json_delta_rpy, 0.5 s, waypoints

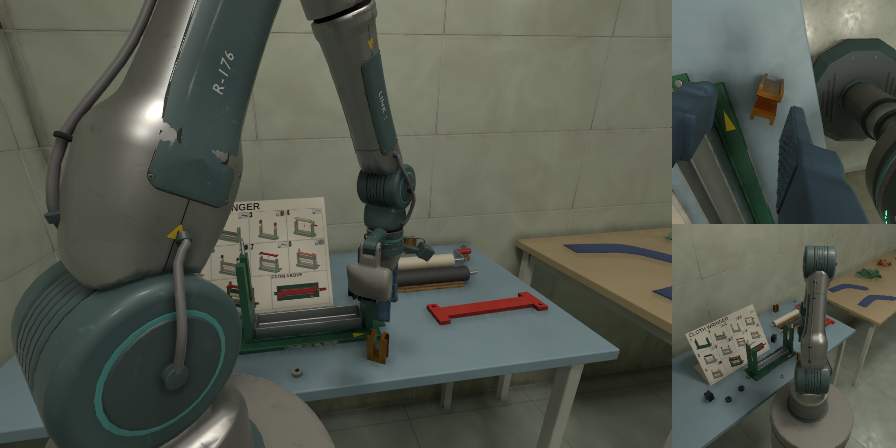R 357 -219 124, 0 0 -100, -96 30 0, 49. Base. Camera -156 -179 481, 94 8 -33, 8 -100 -2

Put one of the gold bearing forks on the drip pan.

{"arm": {"position": {"x": 3.3, "y": 9.4, "z": -67.1}, "rotation": {"roll": 0.0, "pitch": 0.1, "yaw": -1.8}}}
